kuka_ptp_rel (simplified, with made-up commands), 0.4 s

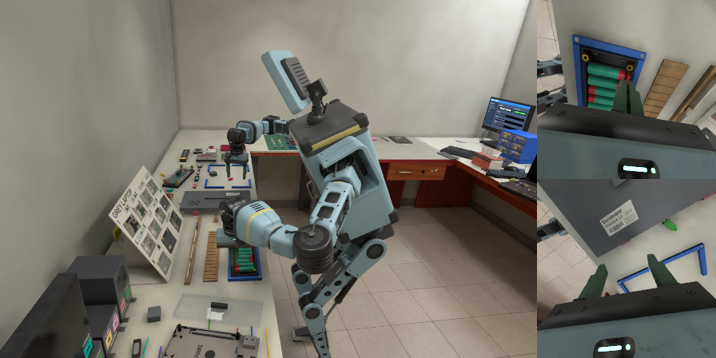R joints 102 67 -79 124 84 -91 -18, 412 -308 907, 0 1 -100, 96 -27 0, 71. L joints 83 62 -68 119 74 -90 -35, 424 294 841, 0 -2 -100, 100 1 0, 3. Torso joints 411. Base. Camera 418 1198 1530, -10 -92 -39, -99 10 4

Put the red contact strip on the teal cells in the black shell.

R: PTP_REL {A1 0.00, A2 -0.05, A3 0.00, A4 -0.10, A5 0.01, A6 -0.01, A7 -0.05}
L: PTP_REL {A1 -0.78, A2 -0.92, A3 -0.83, A4 -0.52, A5 -1.97, A6 0.08, A7 0.47}
L: GRIP(0.0)
